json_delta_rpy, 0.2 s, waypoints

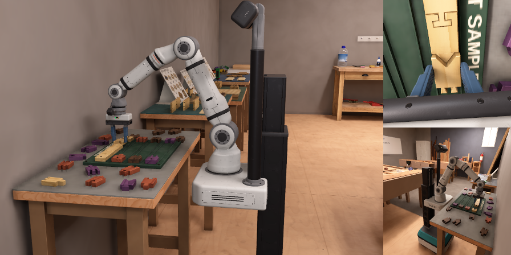R 542 -19 48, -1 1 -100, 100 2 -1, 43. Base. Camera -129 1768 505, 18 -96 -21, -98 -18 0

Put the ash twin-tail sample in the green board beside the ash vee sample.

{"arm": {"position": {"x": 0.1, "y": 0.0, "z": -5.2}, "grip": 0.31}}
